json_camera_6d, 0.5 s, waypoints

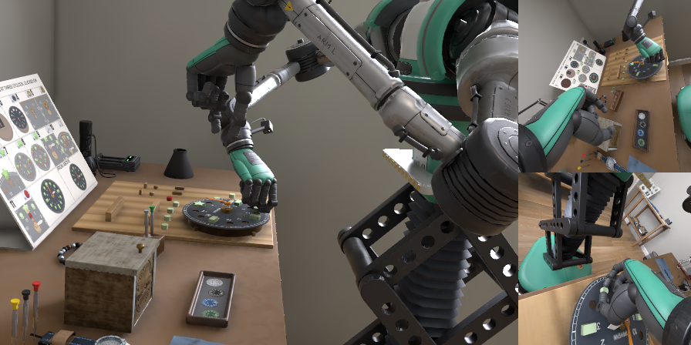R -6 87 1198, -11 96 25, 66 25 -71, 3, tips 18 34 106, 19 58 108, 7 45 63, -10 43 56, -22 42 51. L -49 -65 790, -9 96 26, 59 26 -77, 17, tips 15 -24 124, 15 -69 126, 7 -43 74, -10 -40 66, -21 -39 60. Base. Camera 1206, 10 -96 -26
{"right": {"position": [-0.006, 0.087, 1.198], "rotation": [0.742, -0.088, 0.664, 0.662, 0.252, -0.706], "gripper": 0.003, "thumb": [0.018, 0.034, 0.106], "index": [0.019, 0.058, 0.108], "middle": [0.007, 0.045, 0.063], "ring": [-0.010, 0.043, 0.056], "little": [-0.022, 0.042, 0.051]}, "left": {"position": [-0.049, -0.065, 0.790], "rotation": [0.804, -0.082, 0.589, 0.588, 0.263, -0.765], "gripper": 0.017, "thumb": [0.015, -0.024, 0.124], "index": [0.015, -0.069, 0.126], "middle": [0.007, -0.043, 0.074], "ring": [-0.010, -0.040, 0.066], "little": [-0.021, -0.039, 0.060]}, "base": [0.000, 0.000, 0.000]}

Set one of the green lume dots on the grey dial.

{"right": {"position": [-0.006, 0.092, 1.199], "rotation": [0.740, -0.075, 0.668, 0.663, 0.246, -0.707], "gripper": 0.000, "thumb": [0.018, 0.038, 0.104], "index": [0.019, 0.054, 0.106], "middle": [0.007, 0.045, 0.063], "ring": [-0.011, 0.044, 0.056], "little": [-0.022, 0.042, 0.051]}, "left": {"position": [-0.049, -0.065, 0.790], "rotation": [0.804, -0.082, 0.589, 0.588, 0.262, -0.765], "gripper": 0.018, "thumb": [0.015, -0.024, 0.124], "index": [0.015, -0.069, 0.126], "middle": [0.007, -0.043, 0.074], "ring": [-0.010, -0.041, 0.066], "little": [-0.021, -0.039, 0.060]}, "base": [0.000, 0.000, 0.001]}
